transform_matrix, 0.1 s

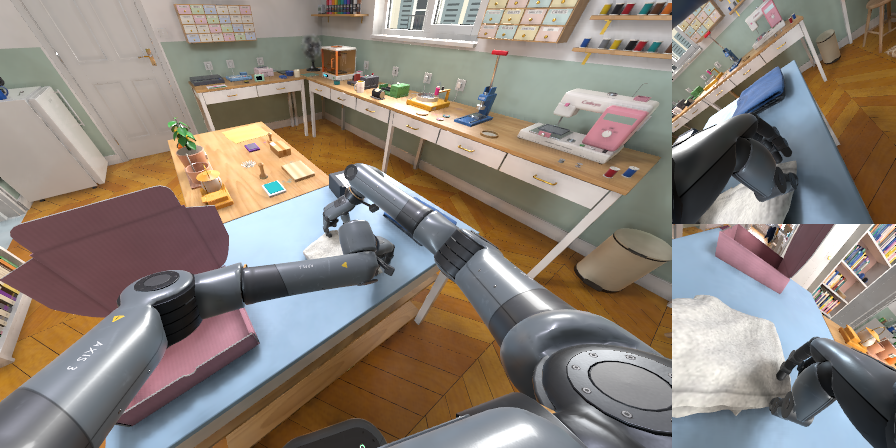R 668 -157 27, 0 1 -100, 11 99 1, 14, tips 17 25 123, 25 68 125, 6 44 75, -13 40 67. L 487 -244 30, -2 -1 -100, -57 82 0, 24, tips 17 -26 123, 25 -67 125, 6 -67 124, -14 -67 121. Base. Head -14 43. Camera 131 -21 580, 71 -18 -68, -25 -97 0
right matrix: -0.994 0.106 0.003 0.668 0.106 0.994 0.006 -0.157 -0.002 0.007 -1.000 0.027; gripper: 0.014; thumb: 0.017 0.025 0.123; index: 0.025 0.068 0.125; middle: 0.006 0.044 0.075; ring: -0.013 0.040 0.067
left matrix: -0.823 -0.567 -0.018 0.487 -0.567 0.823 -0.009 -0.244 0.020 0.003 -1.000 0.030; gripper: 0.024; thumb: 0.017 -0.026 0.123; index: 0.025 -0.067 0.125; middle: 0.006 -0.067 0.124; ring: -0.014 -0.067 0.121
base: 0.000 0.000 0.000
head: -0.250 0.750

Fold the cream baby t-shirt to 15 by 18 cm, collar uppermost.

right matrix: -0.994 0.106 0.004 0.668 0.106 0.994 0.006 -0.157 -0.003 0.006 -1.000 0.018; index: 0.025 0.067 0.125; middle: 0.006 0.044 0.076
left matrix: -0.823 -0.568 -0.017 0.487 -0.568 0.823 -0.011 -0.246 0.020 0.001 -1.000 0.020; ring: -0.015 -0.068 0.121
head: -0.248 0.749
